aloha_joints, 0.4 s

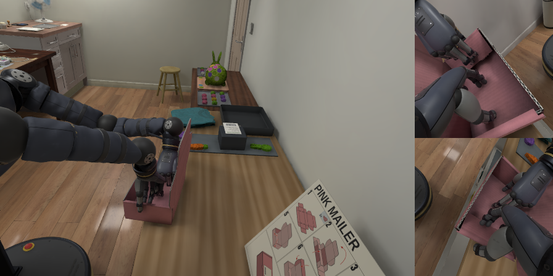R joints 114 16 -134 83 -47 46 144, 547 -70 837, -7 -34 -94, 18 92 -35, 45, tips 15 19 124, 24 76 125, 6 82 125, -10 40 64, -22 40 57. L joints 56 13 -37 64 74 -93 -67, 590 65 797, 1 -1 -100, 16 99 0, 62, tips 15 -9 124, 24 -86 126, 6 -86 125, -10 -40 66, -21 -39 60. Torso joints 582. Base. Camera 670 -665 1428, 8 86 -50, 100 -4 8
[0.978, 0.232, -0.641, 1.121, 1.294, -1.630, -1.164, 0.65, 0.015, -0.009, 0.124, 0.024, -0.086, 0.126, 0.006, -0.086, 0.125, -0.010, -0.040, 0.066, -0.021, -0.039, 0.060, 1.995, 0.272, -2.336, 1.457, -0.819, 0.801, 2.513, 0.47, 0.015, 0.019, 0.124, 0.024, 0.076, 0.125, 0.006, 0.082, 0.125, -0.010, 0.040, 0.064, -0.022, 0.040, 0.057, 0.582, 0.000, 0.000, 0.000]

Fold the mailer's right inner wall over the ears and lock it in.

[0.973, 0.227, -0.659, 1.094, 1.273, -1.623, -1.175, 0.68, 0.015, -0.007, 0.124, 0.024, -0.085, 0.126, 0.005, -0.089, 0.127, -0.010, -0.040, 0.065, -0.021, -0.039, 0.060, 1.936, 0.145, -2.284, 1.309, -0.943, 1.038, 2.626, 0.43, 0.015, 0.018, 0.125, 0.024, 0.073, 0.125, 0.006, 0.076, 0.125, -0.010, 0.040, 0.066, -0.021, 0.039, 0.059, 0.580, 0.000, 0.000, 0.000]
